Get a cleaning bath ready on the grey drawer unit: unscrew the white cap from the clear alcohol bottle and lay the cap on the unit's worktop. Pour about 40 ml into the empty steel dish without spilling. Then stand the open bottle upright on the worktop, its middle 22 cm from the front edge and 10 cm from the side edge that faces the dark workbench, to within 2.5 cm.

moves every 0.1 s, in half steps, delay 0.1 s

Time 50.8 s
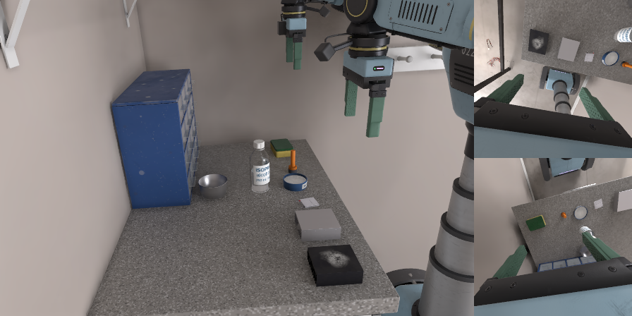C525 R535554520499600500505500400110e587511573 L551565415500600500495500600110e593521354

hold
R500502494495504498500
R498504484490508496500
R494506466479516491500
R492508445464526487500
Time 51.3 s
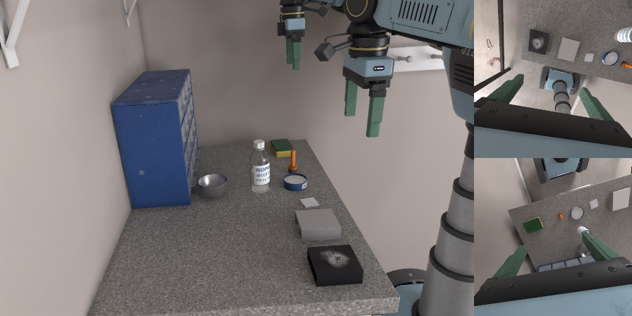C525 R534555517502600494500494400110e586512573 L551565415500600500495500600110e593521354

R486508430456534483500
R481506423453540480500
R476504417451542477500
R474500416451542477500e485532491
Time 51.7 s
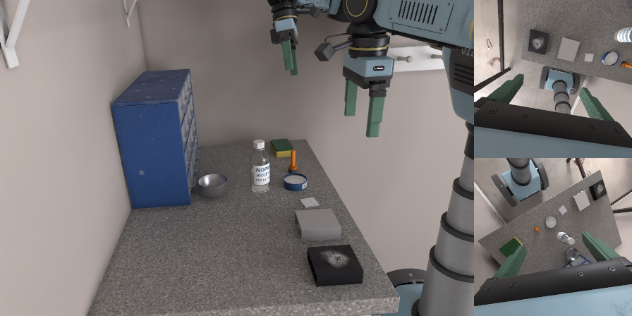C525 R531556502509592461472465411110e583518571 L551565415500600500496500600110e593521354

R469498415451542477500e488532492
R465496419451542477500
R461496421453542474500
R457496422454544473500
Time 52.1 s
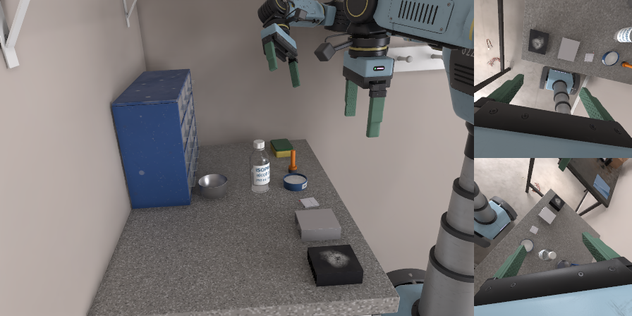C525 R524555484506569428439446442110e580526569 L551565415500600500496500600110e593521354

R455498423454544473500
R455498428455544475500
R454500430455544475500
R455502434455544475500
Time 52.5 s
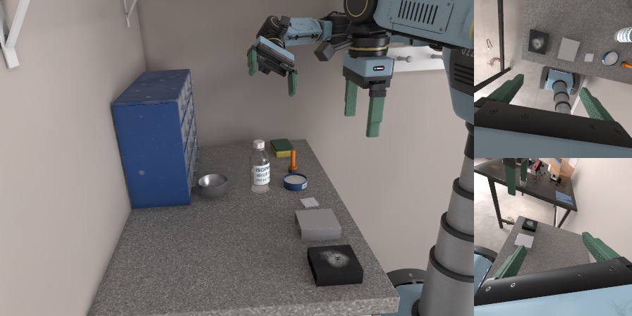C525 R514555467491542410416449485110e577536566 L551565415500600500496500600110e593521354

R460502439453546476500
R463502446453546476500
R466502455454546478500
R471502462457548479500
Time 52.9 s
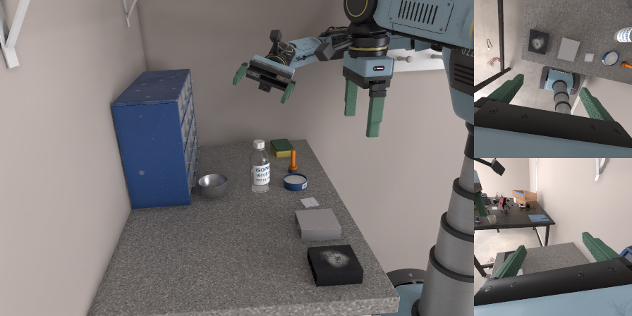C525 R505555455465513407410469530110e575546562 L551565415500600500496500600110e593521354

R479502474457550481500
R486502486460552482500e497532477
R493508503465554482500
R499512520471558482500
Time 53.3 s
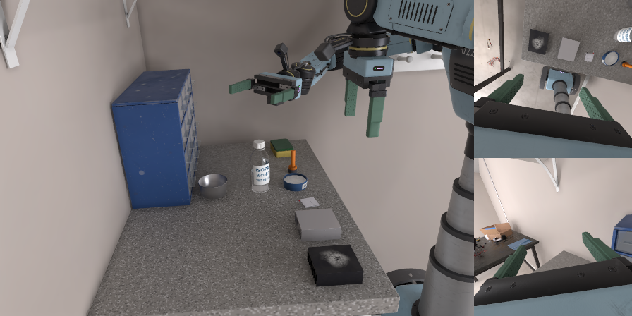C525 R501556451433495426426497567110e575554557 L551565415500600500496500600110e593521354

R509518537478560479500
R521526550486562476500
R530536563497562473500
R541544572510558468500
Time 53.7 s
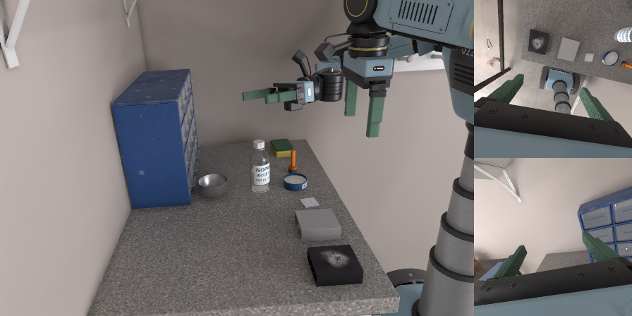C525 R504561460407500464464519592110e574559553 L551565415500600500496500600110e593521354

R546544574520552466500
R551540572529544464500
R545528557527530471500
R529516538520518481500
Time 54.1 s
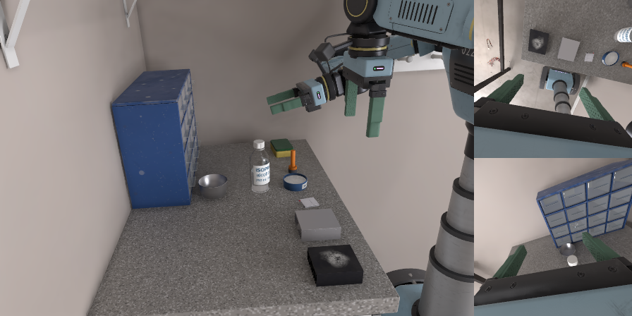C525 R513569474403525497500510600110e573560549 L551565415500600500496500600110e593521354

R513508521511510489500
R505502507
hold
hold
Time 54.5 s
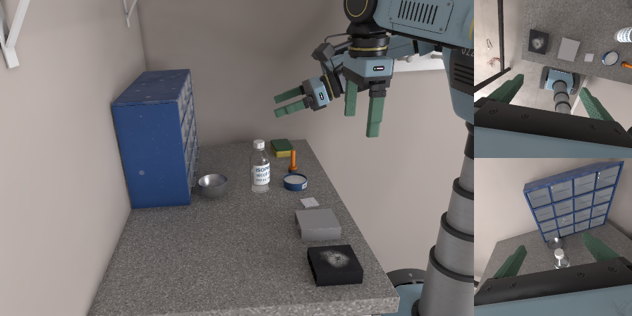C525 R517572479406534508509500600110e573559549 L551565415500600500495500600110e593521354

hold
R498504501 L500504500
R498516501e497510499 L500516500e500516500
R500532500e497528499 L500532500e500534500
R500546500e500542500 L500546500e500546500
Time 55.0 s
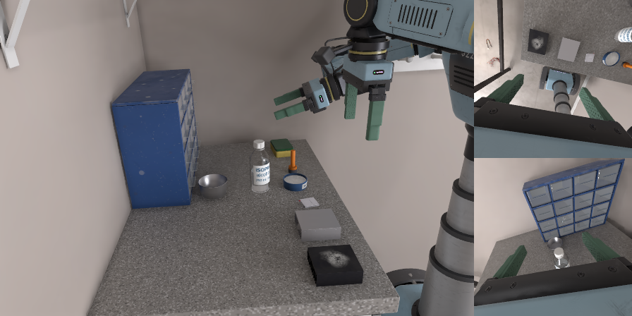C525 R517575479406534508509500600110e573560549 L551567415500600500495500600110e593523354

R500552500e502548499 L500554500e499548498
R500548500e502544499 L500548500e499544498
R500540500e500538500 L500540500e500538500
R500538500e500538500 L500538500e500538500
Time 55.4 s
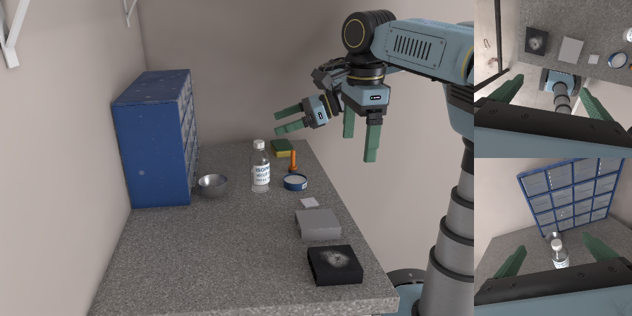C525 R517585479406534508509500600110e573570549 L551578415500600500496500600110e593533353

R500538500e500538500 L500538500e500538500
R500536500e499536498 L500536500e500536500
R500536500e499538498 L500536500e500536500
R500532500e497536499 L500532500e500536500
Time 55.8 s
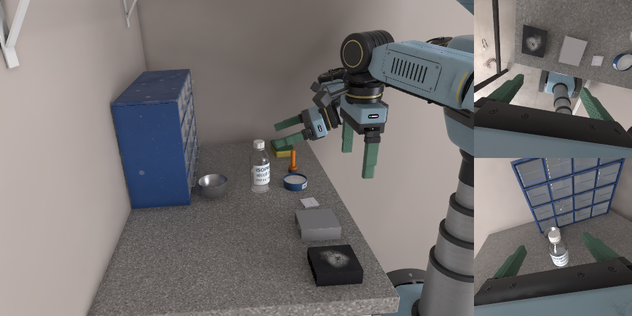C525 R517593479406534508509500600110e573578549 L551586415500600500496500600110e593541353

R500520500e497526499 L500518500e501526502
hold
hold
hold
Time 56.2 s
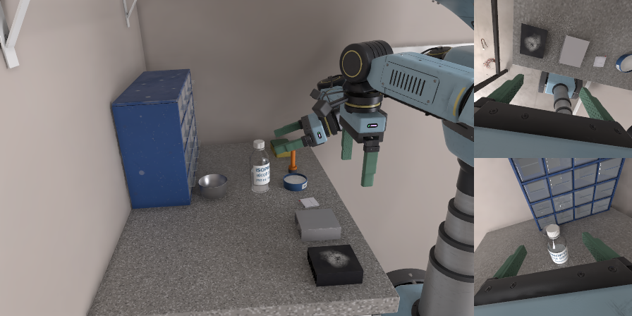C525 R517597479406534508509500600110e573583549 L551589415500600500495500600110e593546354

hold
hold
R496510502
R490524502502500499497
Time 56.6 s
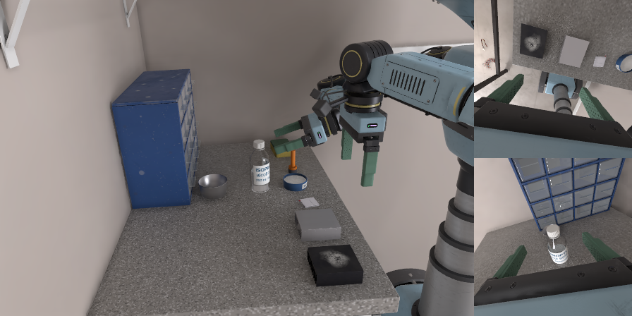C525 R517597479406534508509500600110e573583549 L551589415500600500496500600110e593546354

R480544504
R469562504500500500493
R459572506
R453572506499500498488
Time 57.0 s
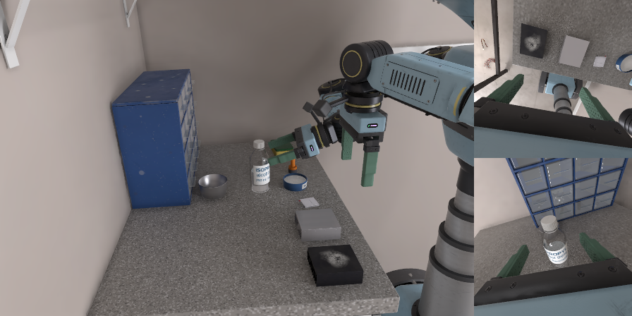C525 R511608480406534509509500600100e574587549 L551590415500600500496500600110e593546354

R451554507
R455532506500500500494
R465516504
R477510501
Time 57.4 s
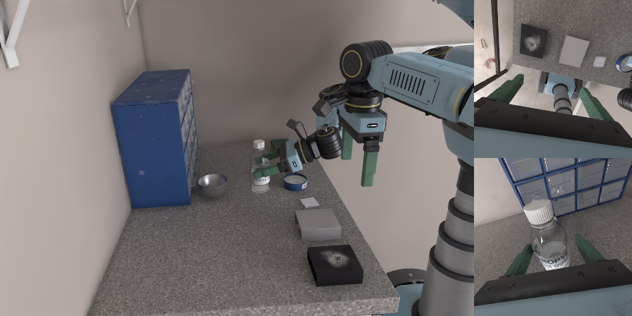C525 R501618481407535509510500600082e575591547 L551590415500600500496500600110e593546354

R489504500
hold
hold
R500500500500500500462
R498500501
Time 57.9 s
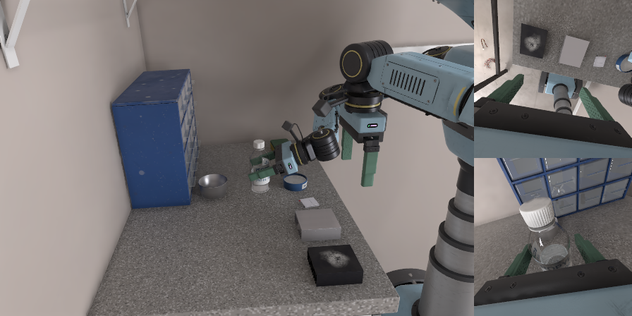C525 R499619481407535509509500600082e575591546 L551590415500600500496500600110e593546354

hold
hold
hold
hold
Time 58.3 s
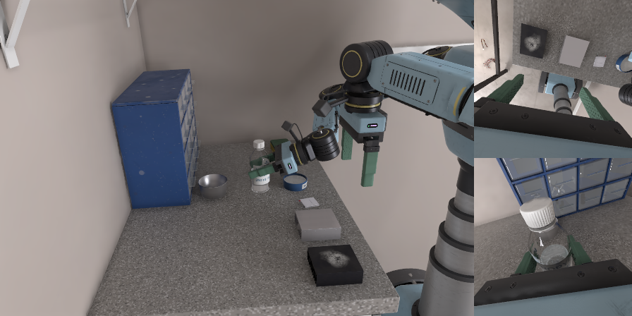C525 R499619481407535509509500600055e575591546 L551590415500600500496500600110e593546354

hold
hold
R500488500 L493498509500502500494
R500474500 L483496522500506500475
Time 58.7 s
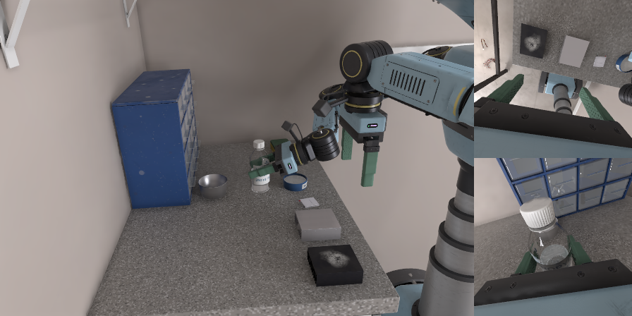C525 R499619481407535509509500600055e575591546 L551590415500600500496500600110e593546354

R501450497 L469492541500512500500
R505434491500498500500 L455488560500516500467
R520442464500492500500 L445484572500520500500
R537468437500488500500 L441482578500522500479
